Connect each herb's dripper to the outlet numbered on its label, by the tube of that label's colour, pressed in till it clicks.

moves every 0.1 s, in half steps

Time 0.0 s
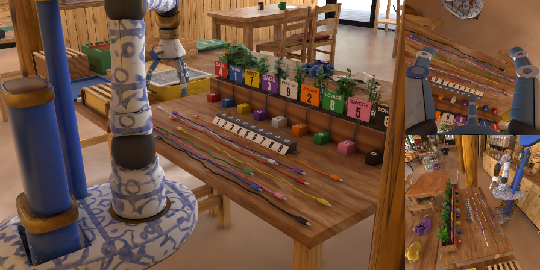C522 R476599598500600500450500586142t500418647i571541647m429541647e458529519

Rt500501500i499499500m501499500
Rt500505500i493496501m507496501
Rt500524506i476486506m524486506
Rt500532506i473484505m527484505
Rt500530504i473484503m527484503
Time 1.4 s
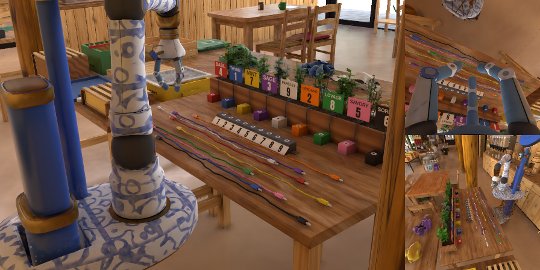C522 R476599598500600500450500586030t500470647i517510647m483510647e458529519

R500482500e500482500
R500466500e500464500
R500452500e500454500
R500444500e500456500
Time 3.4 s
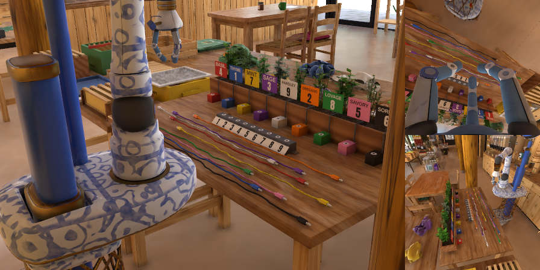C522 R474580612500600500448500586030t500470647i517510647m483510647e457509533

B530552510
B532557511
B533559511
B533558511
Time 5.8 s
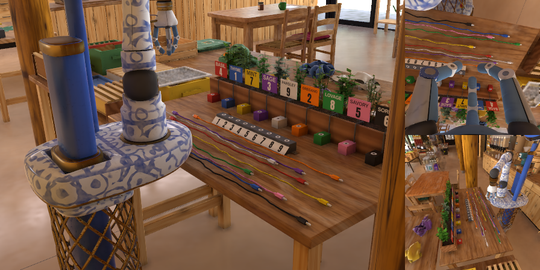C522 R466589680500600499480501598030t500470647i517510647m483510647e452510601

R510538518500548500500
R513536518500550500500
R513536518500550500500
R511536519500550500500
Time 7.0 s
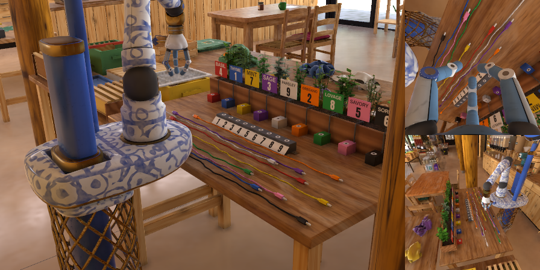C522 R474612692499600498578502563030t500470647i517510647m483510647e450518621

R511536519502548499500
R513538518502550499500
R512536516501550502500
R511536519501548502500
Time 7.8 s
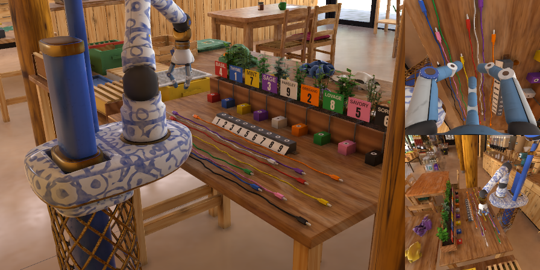C522 R479628700497600499600503495030t500470647i517510647m483510647e449527635

R511536519503548500500
R511538519503548500500
R513538518500550500500
R514542520500550500500
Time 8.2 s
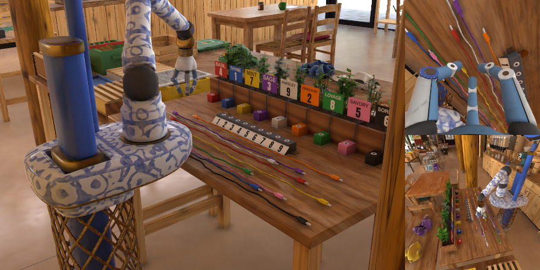C522 R481637704497600500591503459030t500470647i517510647m483510647e448532641

R514546522500548500500e490536535
R517548525503548500500e493542538
R518554527502548499500
R518556527502544499500
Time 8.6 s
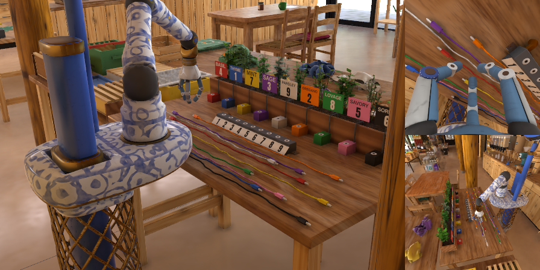C522 R485648709498600502572503430030t500470647i517510647m483510647e447541650

R516554528501538502500
R514546522501530502500
R512536516502522499500
R505518509
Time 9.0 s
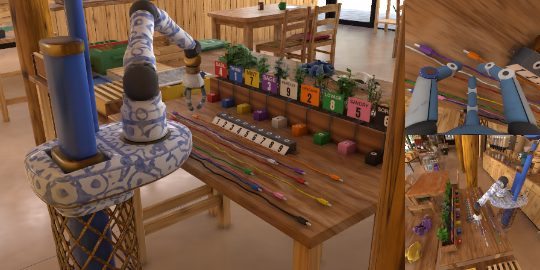C522 R487657714498600502556503417030t500470647i517510647m483510647e448550656

hold
R500500500501500502500
hold
hold
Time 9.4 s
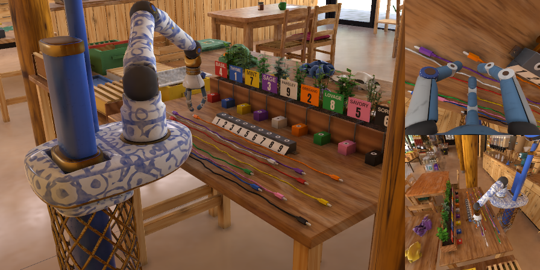C522 R487657714498600503556504417030t500470647i517510647m483510647e448551656

R505512503500496500500
R509524508500494500500
R513532510500494500500
R512532508500494500500
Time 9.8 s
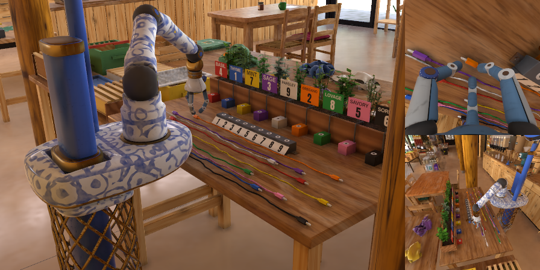C522 R490662716498600502559503419030t500470647i517510647m483510647e450555658

R507526505
R501522502
R500514500
R502512499
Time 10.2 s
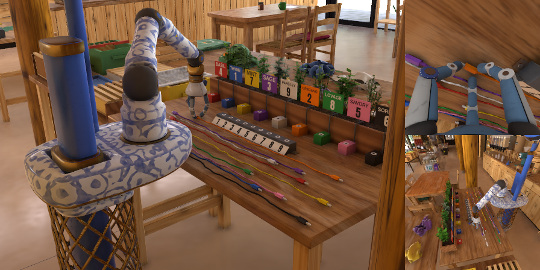C522 R490666716497600503560504420030t500470647i517510647m483510647e452558660

R502510499
R502510499
hold
Rt500501500
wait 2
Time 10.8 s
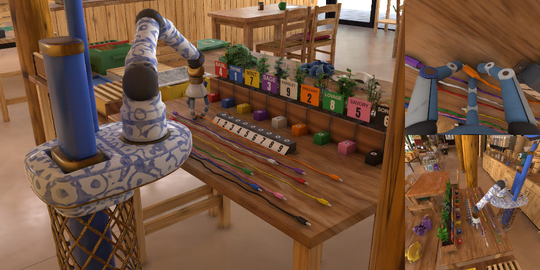C522 R490667716497600503560504420030t500470647i517510647m483510647e452559660

Ri497498500m503498500
Rt500502499
Ri496498500m504498500
Ri497498500m503498500
hold
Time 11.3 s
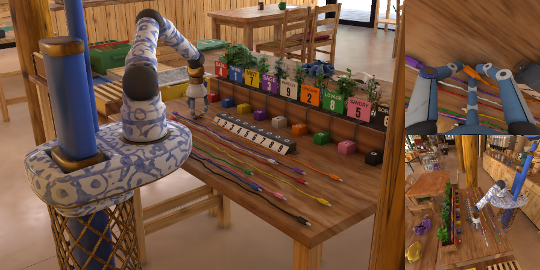C522 R490668716497600503560504420024t500471646i514508647m486508647e452559660

Rt500500501i496498499m503499499
Rt500500502i495498499m505498499
Rt500499502i494498498m506498498
Ri494498497m507498497
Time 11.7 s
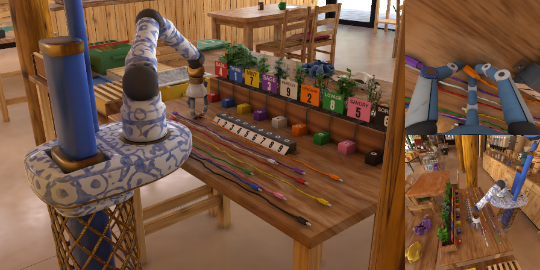C522 R490667716497600503560504420022t500471647i512507647m487507647e452559660

Ri494499497m506499497
Rt500498500
hold
R500504500500500500500
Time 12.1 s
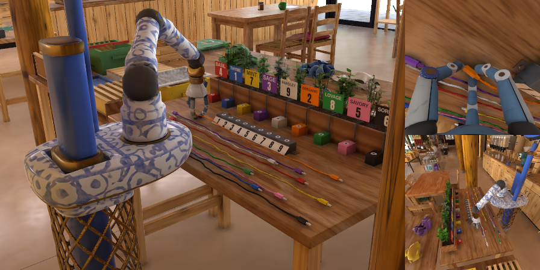C522 R490667716497600503560504420022t500470647i512506647m488506647e452558660

R500502497512500508500
R502500496523500517500
R505498493527500522500t500500499i501500500m499500500
R505496493530500522500t500501499
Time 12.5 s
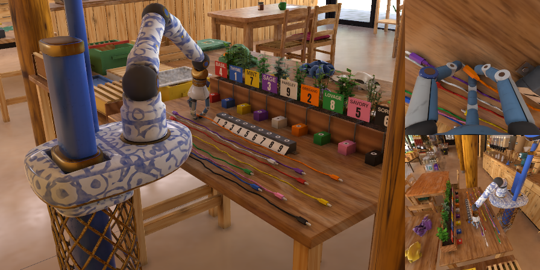C522 R490667716487598516559521422022t500469647i511506646m488506646e460553657

R503496495531500524500t500501500i501501501m499501501
R505496496531500524500
R506496495530500522500i499501500m501501500
R505496493530500522500e579500469
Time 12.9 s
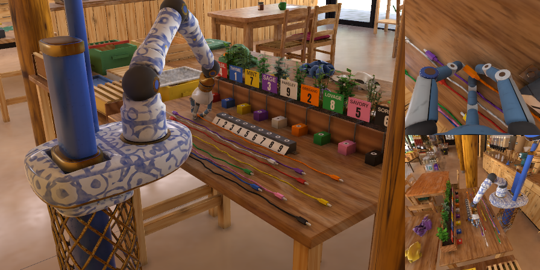C522 R490667715473589537553546429024t500470647i513507647m487507647e477548650

R503496495529500525500i499500499m501500499
R505498496529498525500i499499499m501499499
R506500495531498524500i498498499m502498499
R505500493531500524500m503498499
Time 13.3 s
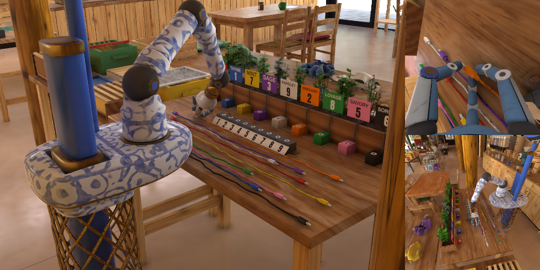C522 R491666715459573554544568442023t500470647i512507647m488507647e493552644

R503500495531500524500i497498499m503498499
R503500497530500522500m503499499
R503500497519500516500i497500499
Ri498501500m502501500
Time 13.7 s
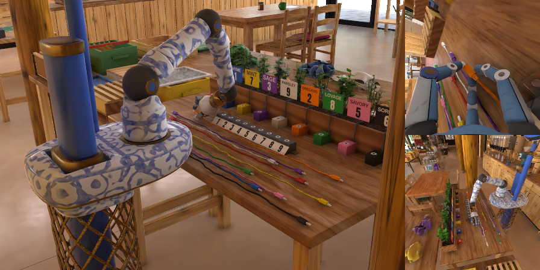C522 R491665714450555566533583456021t500470647i511506646m489506646e504559640

R499500498501500502500i498502500m502502500
Ri498503500m501503500
hold
hold
